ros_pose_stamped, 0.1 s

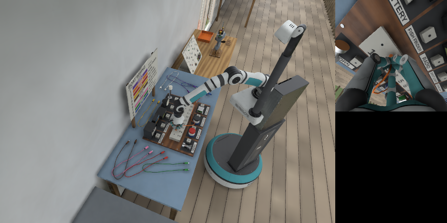R 216 666 887, 0 1 -100, 63 -78 -1, 0, tips 0 -8 143, 7 -3 144, 5 5 143, -2 7 143, -8 -3 144. Base. Camera -571 1256 2196, 55 -35 -76, -50 -87 4
pose: {position: {x: 0.2164, y: 0.6662, z: 0.8868}, orientation: {x: -0.942, y: -0.335, z: -0.001, w: 0.003}}
gripper: {position: 0.0000}
thumb: {thumb_x: 0.0000, thumb_y: -0.0077, thumb_z: 0.1428}
index: {index_x: 0.0066, index_y: -0.0029, index_z: 0.1437}
middle: {middle_x: 0.0052, middle_y: 0.0048, middle_z: 0.1426}
ring: {ring_x: -0.0021, ring_y: 0.0074, ring_z: 0.1435}
little: {little_x: -0.0076, little_y: -0.0034, little_z: 0.1437}
base: {forward: 0.0000, left: 0.0000, turn_left: 0.000}

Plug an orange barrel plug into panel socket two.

pose: {position: {x: 0.2158, y: 0.6649, z: 0.8740}, orientation: {x: -0.942, y: -0.335, z: 0.000, w: 0.002}}
gripper: {position: 0.0335}
thumb: {thumb_x: 0.0000, thumb_y: 0.0167, thumb_z: 0.1224}
index: {index_x: -0.0282, index_y: 0.0092, index_z: 0.1072}
middle: {middle_x: -0.0172, middle_y: -0.0228, middle_z: 0.1076}
ring: {ring_x: 0.0169, ring_y: -0.0240, ring_z: 0.1076}
little: {little_x: 0.0270, little_y: 0.0092, little_z: 0.1076}
base: {forward: 0.0000, left: -0.0001, turn_left: 0.000}
